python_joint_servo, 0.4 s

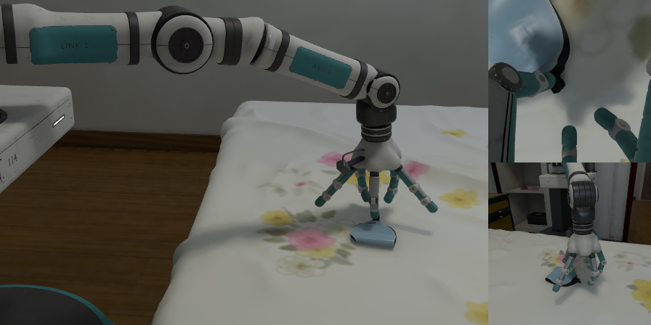R joints -26 84 29 0 62 -55, 749 338 36, 8 4 -100, 15 99 5, 58, tips 0 -38 146, 113 -37 129, 22 30 146, -22 30 147, -113 -37 129. Torso joints 370. Camera 602 -880 622, -10 92 -38, 99 11 0
arm.servo_j([-0.454, 1.468, 0.498, 0.002, 1.084, -0.960])
arm.gripper.move(0.058)
arm.move_thumb(0.000, -0.038, 0.146)
arm.move_index(0.113, -0.037, 0.129)
arm.move_middle(0.022, 0.030, 0.146)
arm.move_ring(-0.022, 0.030, 0.147)
arm.move_little(-0.113, -0.037, 0.129)
torso.move(0.370)

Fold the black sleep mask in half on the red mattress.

arm.servo_j([-0.458, 1.204, 0.828, 0.002, 1.017, -0.956])
arm.gripper.move(0.059)
arm.move_ring(-0.023, 0.030, 0.147)
